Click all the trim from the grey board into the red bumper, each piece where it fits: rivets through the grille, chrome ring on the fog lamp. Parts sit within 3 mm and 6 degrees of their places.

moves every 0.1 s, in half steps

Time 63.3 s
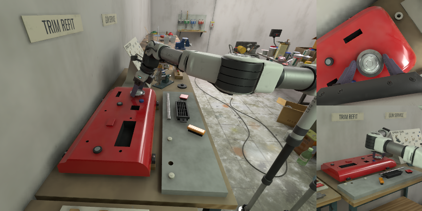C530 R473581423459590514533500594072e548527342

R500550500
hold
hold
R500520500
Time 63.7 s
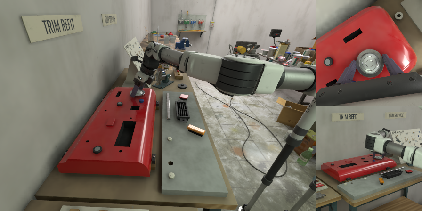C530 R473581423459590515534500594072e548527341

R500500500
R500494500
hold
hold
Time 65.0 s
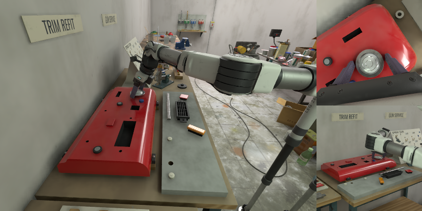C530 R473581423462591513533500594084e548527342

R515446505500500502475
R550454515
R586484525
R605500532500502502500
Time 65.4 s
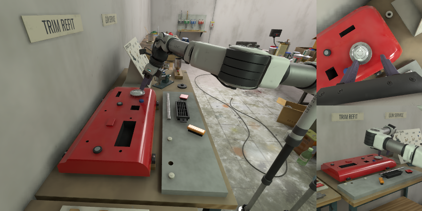C530 R485574427460591514533500594059e549521339

R607502532
R609500531500500502500
R607500532501500504500
R608502533
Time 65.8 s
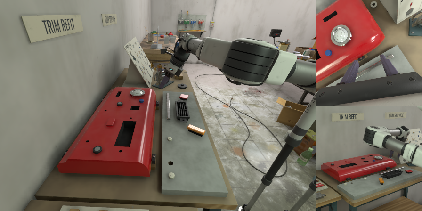C530 R508574434457589515534501594059e550518337

R608502533502502502500
R606506534
R601516531500500502500
R577536523500500502500
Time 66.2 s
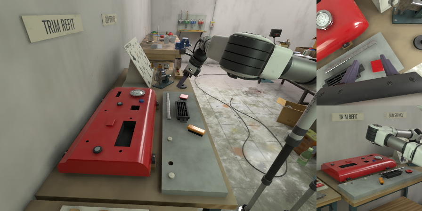C530 R530576441456588516534500594059e550515342

R547550514
R521548506500500500500
R509536503
R502522500
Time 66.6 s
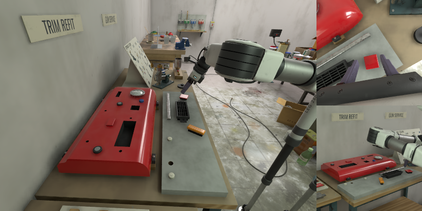C530 R534585443455588516534500594059e548519345

R500510500
R500504500
hold
hold
hold
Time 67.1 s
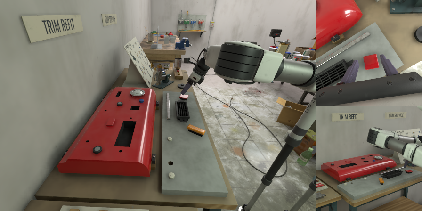C530 R534586443455588516534500594059e548520345

R500514502
R500526502
R500532502
R500526500
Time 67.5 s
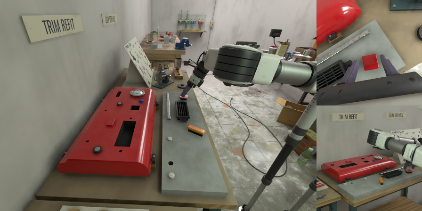C530 R534590443455588516534500594059e548522346

R502518500
R500510500
hold
hold
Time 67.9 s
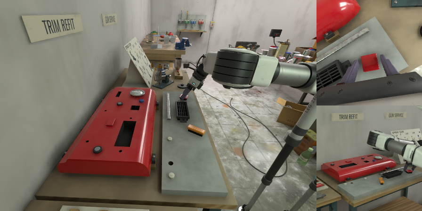C530 R534593443455588516534500594059e548524346

R500500500500500500460
R500500500500500500460
R500500500500500500460
hold
R500500500500500500460
R500500500500500500460
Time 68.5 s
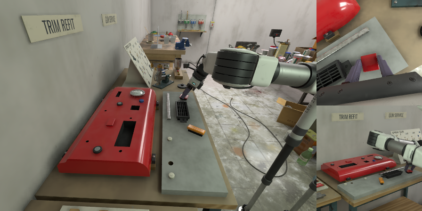C530 R534593443455588516534500594044e548524346

R500500500500500500490
R500500500500500500490
R500500500500500500490
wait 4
R500476500500498500500
R495450497
R481428485500494500500
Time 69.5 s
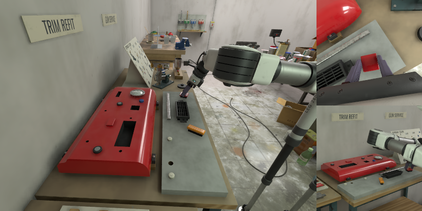C530 R534588443455588516533500594043e548521346

R464422470500492500500
R445436455500490500500
R431456441500490500500
R423478435500488500500
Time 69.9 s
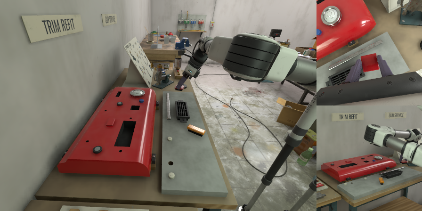C530 R524575434455588513527500596043e551515337

R421490433500488500500
R419498433500488500500
R419500431500486500500
R419502431500486502500
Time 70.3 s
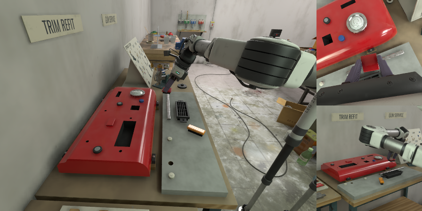C530 R507573419454588508518500598043e554516327

R421500431500488502500
R421500431500488500500
R419500431500488500500
R421500433498488500500
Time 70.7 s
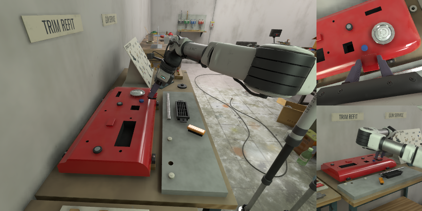C530 R490574404453588504509500600043e556518321

R426500436498490502500
R438500448500492502500
R452502458
R469508473500496500500
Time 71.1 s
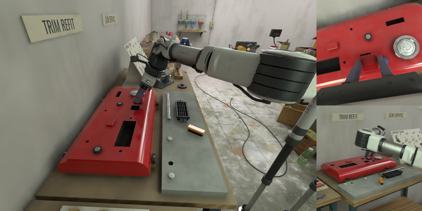C530 R476574393453588502503500600043e557520319

R481514485
R491512496
R498506498
hold
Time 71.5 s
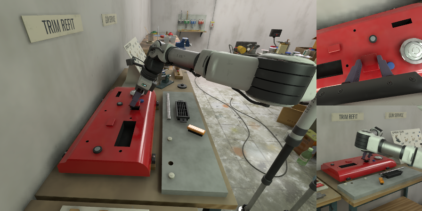C530 R474576390453588501502500600043e556521319

hold
hold
R500506500
R502512500
R502514500
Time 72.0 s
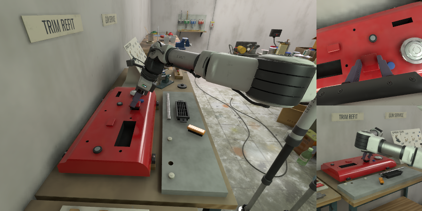C530 R474577390453588501502500600043e556521318

R500512500
R500512500
R500510500
R500506500
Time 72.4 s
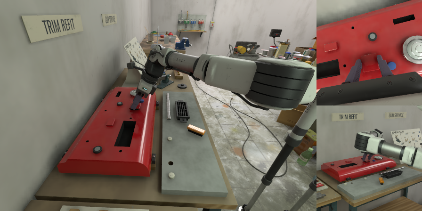C530 R474580390453588501502500600043e556523318

hold
hold
hold
R500506500
R500514500
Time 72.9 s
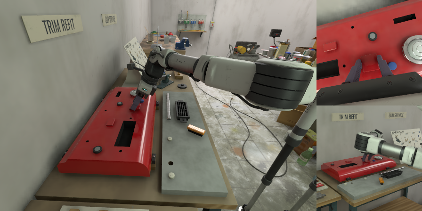C530 R474581390453588501502500600043e556523318

R500524500
R500534500
R500542500
R500548500
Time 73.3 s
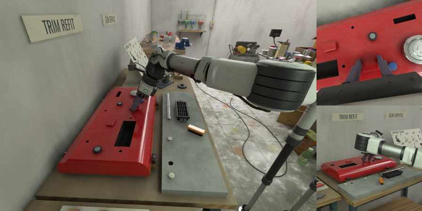C530 R474581390451587501502500600044e556524318

hold
R502548500
hold
hold
R500520500
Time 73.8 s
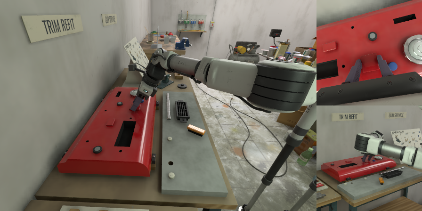C530 R474581390450587501502500600044e556524318

R500500500
R500494500
hold
hold
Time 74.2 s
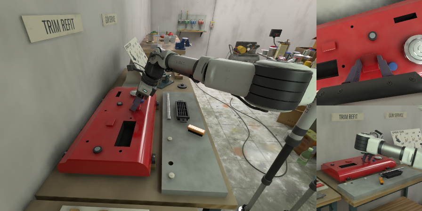C530 R474582390453588501502500600044e556524318

R500500500
R500504500500500500511
R500506500
hold
hold
